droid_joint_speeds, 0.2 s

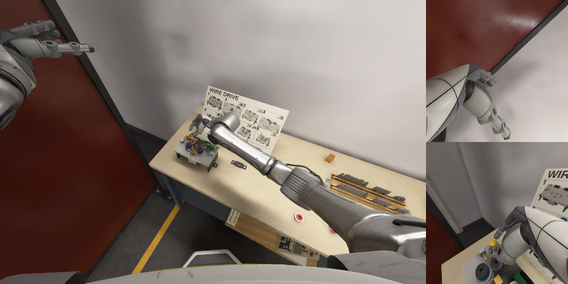R joints 36 15 -44 81 35 -41 57, 698 74 154, -8 68 -73, 99 12 1, 10, tips 16 31 133, 17 68 135, 7 48 69, -12 46 62. L joints 24 72 12 144 -147 77 -41, 553 292 634, 83 -56 -10, -56 -82 -7, 104, tips 9 10 133, 25 -112 135, 6 -113 135, -11 -113 131. Torso joints 889. Base. Camera 133 -1 781, 62 -3 -79, -5 -100 0

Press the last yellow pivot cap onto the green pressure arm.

[-0.69, 0.01, 0.33, 0.81, -1.10, -0.50, 0.72, 0.75, -0.005, -0.036, 0.005, -0.002, 0.040, 0.000, -0.005, 0.001, 0.006, 0.003, -0.003, 0.018, -0.01, 0.00, 0.00, -0.01, -0.01, -0.02, 0.00, 0.00, 0.000, 0.000, 0.000, 0.000, 0.000, 0.000, 0.000, 0.000, 0.000, 0.000, 0.000, 0.000, 0.000, 0.000, 0.000, 0.00]
